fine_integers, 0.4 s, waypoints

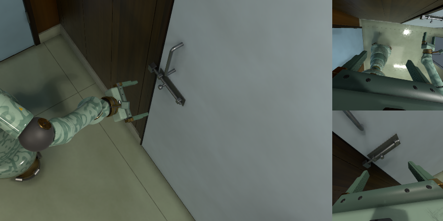R 570 -403 919, 89 5 -45, -10 -95 -30, 110. L 471 -59 1294, 0 0 -100, 0 -100 0, 110. Camera 177 -963 2345, 29 30 -91, 87 -47 12
57000,-40334,91861,-24931,3612,-15140,11000,47119,-5863,129423,-31404,-8,1,11000

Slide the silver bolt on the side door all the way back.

59656,-38066,91242,-25852,1136,-17578,11000,47123,-5841,129444,-31409,-4,-1,11000
